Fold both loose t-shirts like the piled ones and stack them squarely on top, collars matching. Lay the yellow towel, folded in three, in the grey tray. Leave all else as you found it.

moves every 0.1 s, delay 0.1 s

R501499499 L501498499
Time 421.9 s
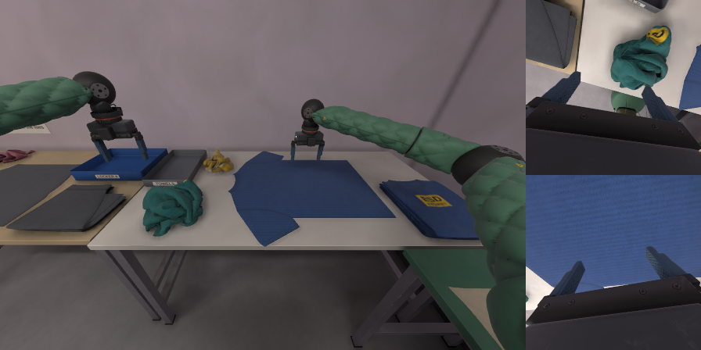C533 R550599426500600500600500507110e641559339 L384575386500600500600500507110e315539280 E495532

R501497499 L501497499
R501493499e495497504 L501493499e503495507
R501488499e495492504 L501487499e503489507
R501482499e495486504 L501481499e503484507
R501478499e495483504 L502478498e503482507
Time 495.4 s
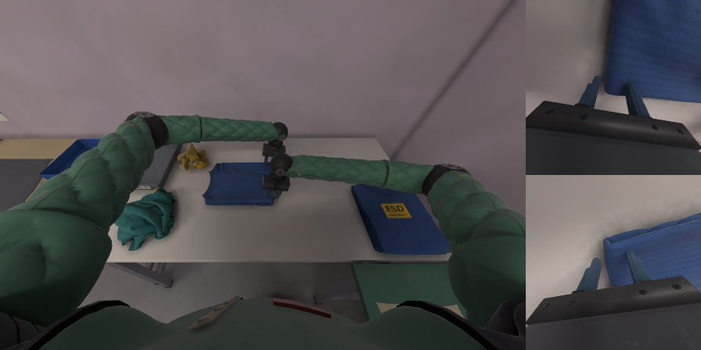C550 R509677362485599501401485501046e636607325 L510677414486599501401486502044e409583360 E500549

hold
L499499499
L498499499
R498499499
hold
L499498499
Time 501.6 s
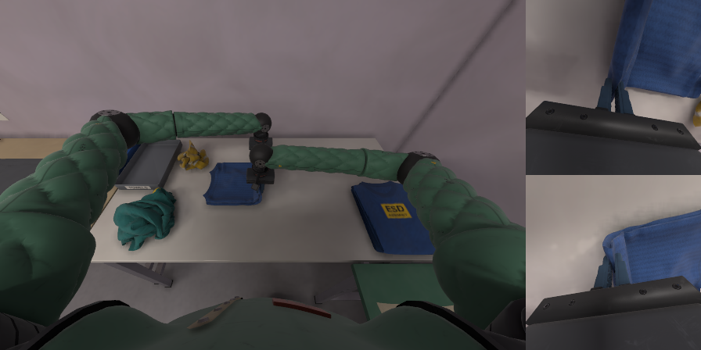C550 R494662363498600500400498502008e618604339 L494662414498600500400498502008e387577355 E500549

R479467499500500497500e474485519 L479467499
R477468499 L477467500500500499500
R476468499 L476468499
R475467498 L476467499e483486493
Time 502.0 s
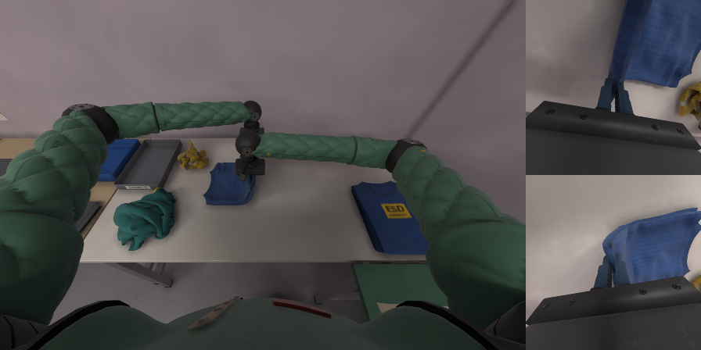C550 R484649363500600500400500502008e609597346 L485649414500600500400500502008e377571351 E500549

R477467499 L477468499e487485495
R478469499 L477468499
R477469499 L478468499
R477468499 L477468499
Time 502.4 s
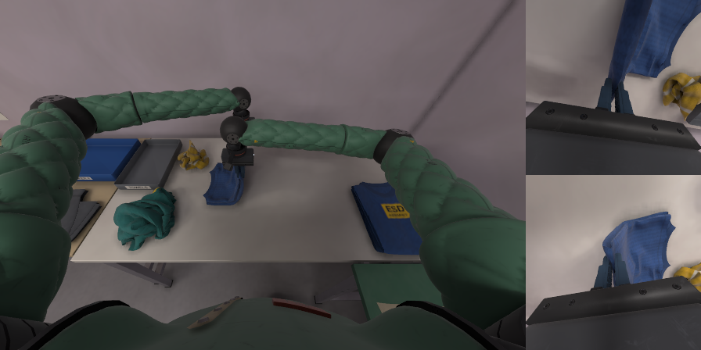C550 R473634363500600500400500502008e599592351 L474634414500600500400500502008e369563347 E500549

R477467498 L477467500
R478467498 L478467499e488486493
R479465499 L479465499
R481464499e479470511 L481464499
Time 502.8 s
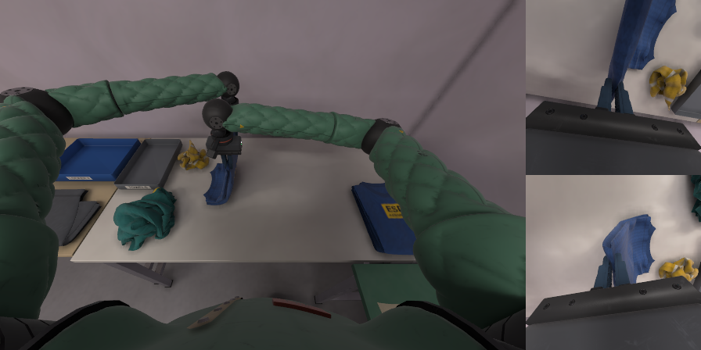C550 R465622364500600500400500502008e589585356 L466622415500600500400500502008e361556343 E500549

R481463498e480457512 L482463499
R481461499e479462510 L481462499
R481463498e478476507 L481463498
R482462499e481470506 L482461499
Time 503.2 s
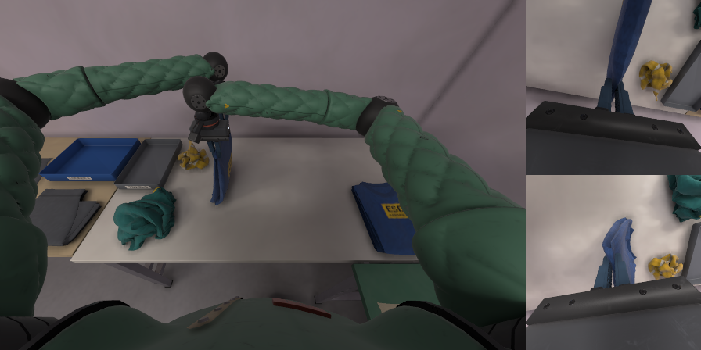C550 R456606364500600500400500502008e581570360 L456606415500600500400500502008e356550339 E500549

R489461499e487458505 L490461499
R497457499e494462502 L497457500
R502456498e497475501 L502457499
R503459498e497471500 L503457499e506491504
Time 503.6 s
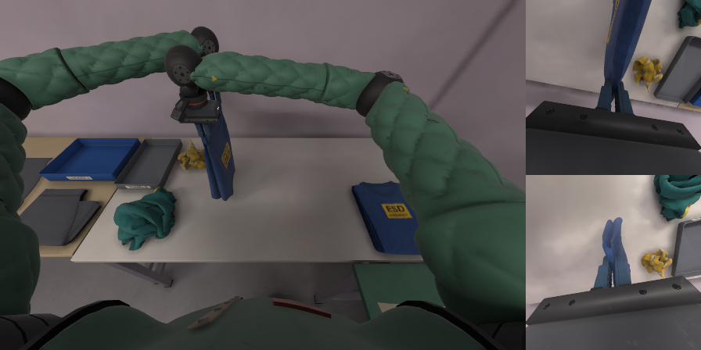C550 R454591364500600500400500502008e578556362 L455591415500600500400500502008e355543337 E500549

R502475498e498479500 L501475498e505499503
Re497492500
R500497499499500500500
hold
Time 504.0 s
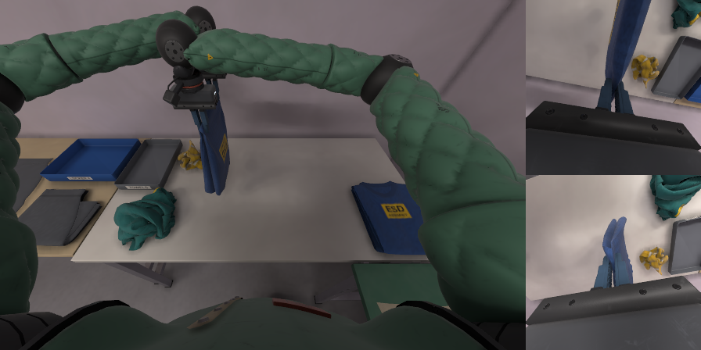C550 R454585364500600500400500502008e578548362 L454585415500600500400500502008e355540337 E500549

hold
hold
L502497498500500500500
hold
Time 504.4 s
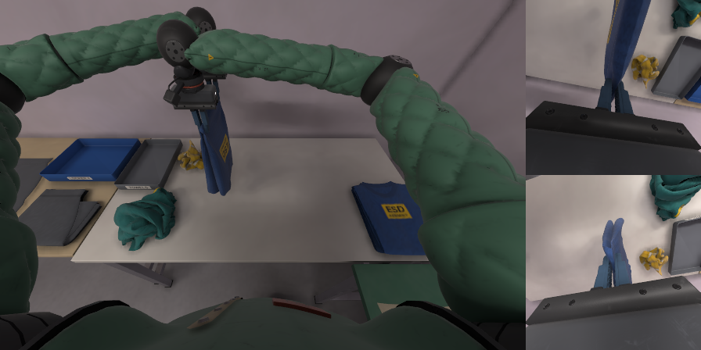C550 R454585364500600500400500502008e578548362 L454585415500600500400500502008e355540337 E500549

R503498497
hold
hold
hold
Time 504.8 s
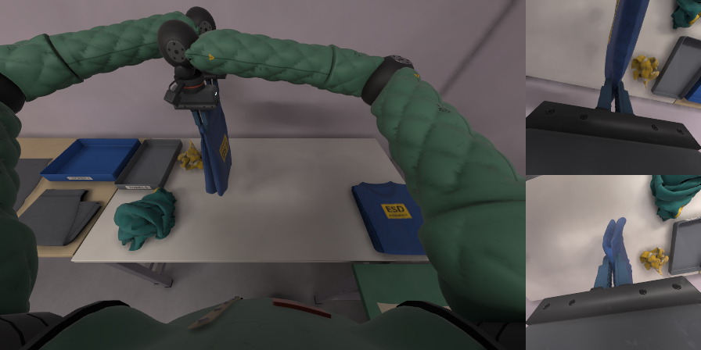C550 R454585363500600500400500502008e579548362 L454585415500600500400500502008e355540337 E500549

hold
hold
hold
hold
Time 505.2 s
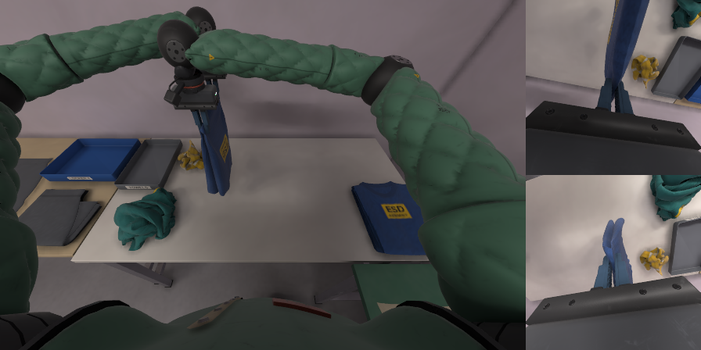C550 R454585363500600500400500502008e579548362 L454585415500600500400500502008e355540337 E500549

hold
hold
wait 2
R514497503500493500500 L505497499500493500500
R527495507500487500500 L508495500500487500500
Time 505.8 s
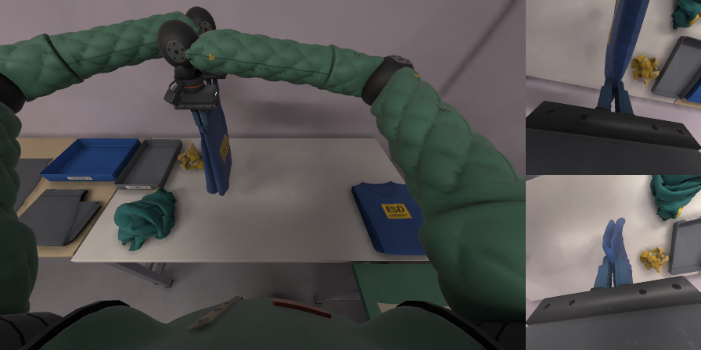C550 R456585364500600500400500498008e581549361 L455585415500600500400500498008e356540337 E500549

R534495508500484500500 L508495501500484500500
R533497507500483499500 L506496501501484500500
R531498507500483499500 L503497500501483500500
R529498508500483500500 L502497500500483500500e507499505
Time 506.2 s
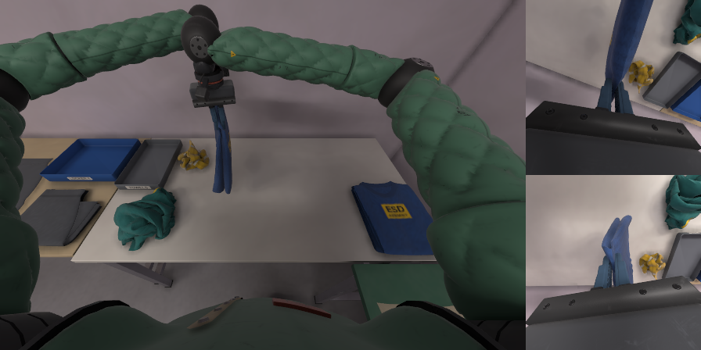C550 R470584368500600500404500472008e592549359 L456584416500600500404500472008e356540338 E500549

R529497509501483500500 L502498499500483500500
R530497510501483500500 L503497498500483500500
R531497511500483500500 L504497497500483500500
R530498511500484500500e525493491 L505497497500484500500
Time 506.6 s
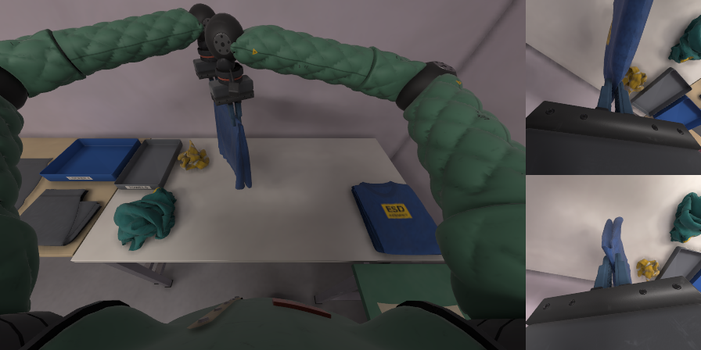C550 R483584373500600500414500450007e604551355 L457584416500600500414500450008e357538339 E500549

R529498512500484500500e524482490 L506498496500484500500
R528496512500483500500e524488490 L506497495500483500500
R527497513500483500500 L505497494500483500500
R527498514500483500500 L506497494500483500500
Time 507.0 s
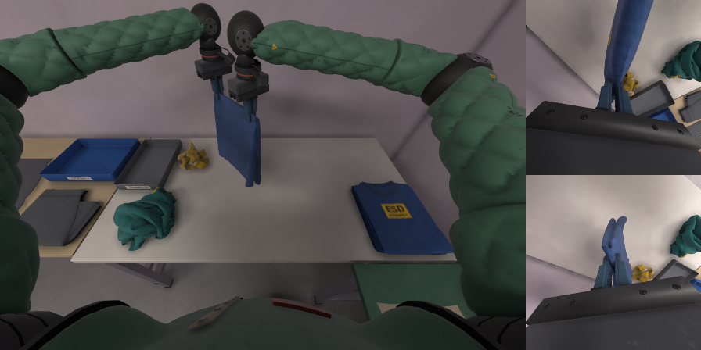C550 R493583377500600500426500433007e614545351 L459583414500600500426500433007e357538339 E500549

R527498515500483500500 L507498494500483500500
R527498516500483500500 L508498494500483500500e507498505
R525498516500483500500 L509498493500484500500
R525497516501483500500 L510497491500484500500
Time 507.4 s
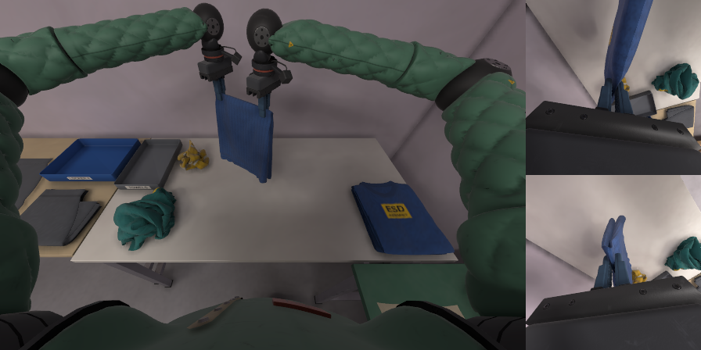C550 R503583384500600500444500417007e622547347 L461583412500600500444500417007e358536339 E500549

R524497516501483500500 L510498490500484500500
R523497517500483500500 L511497491500483500500
R521498518500483500500 L512497491500483500500
R521498518500483500500 L512497491500483500500
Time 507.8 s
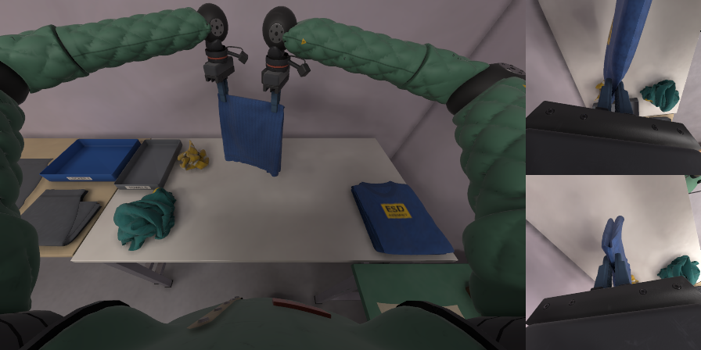C550 R514583393500600500469500405007e627548344 L466583408500600500469500405007e359536340 E500549

R521498518500483500500 L513498490500483500500e510499507
R519497518501484499500 L514498490500484500500e512497508
R518497518501484499500 L515497490500484500500
R518497518500483500500 L515497489500483500500
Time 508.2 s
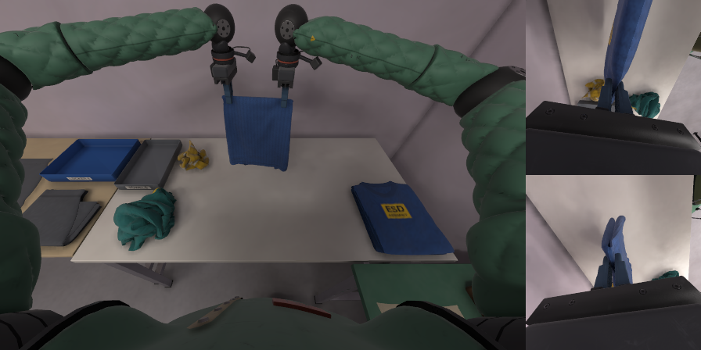C550 R521582401501600500492500400007e630549342 L472583405500600500492500400007e361534341 E500549

R516498518500483500500 L515498489500483500500
R515498519500483500500 L517498490500484500500
R514498518500483500500 L518498490499484500500
R514498518500483500500 L518497490499483500500e515497509
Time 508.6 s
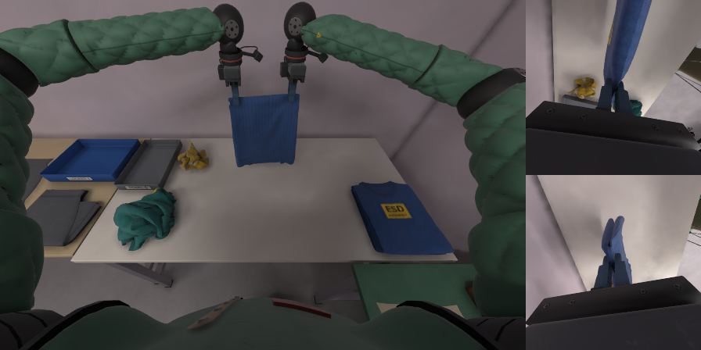C550 R527582408500600500513500401007e632549341 L478582401500600500513500401007e365533344 E500549

R513498518501483500500 L519497490500483500500
R512497518501483500500 L520497490500483500500
R510497517501484500500 L520498490500484500500
R509497517500483500500 L522497490500483500500
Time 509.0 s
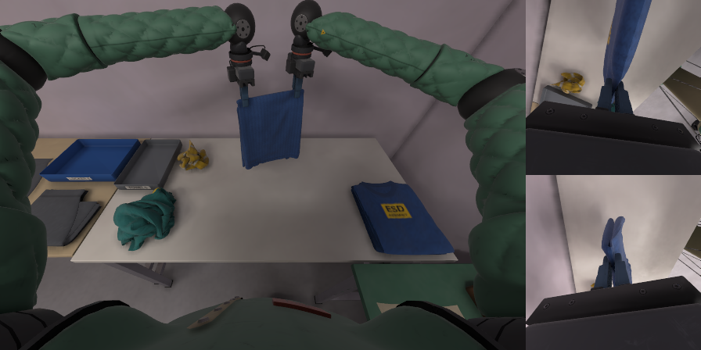C550 R532582416500600500536500407007e632549341 L486582398500600500537500407007e370530346 E500549

R509498517500483500500 L523498491500484500500
R508498516500484500500 L521498492500484499500
R504498509500490500500 L514498494500490499500
hold
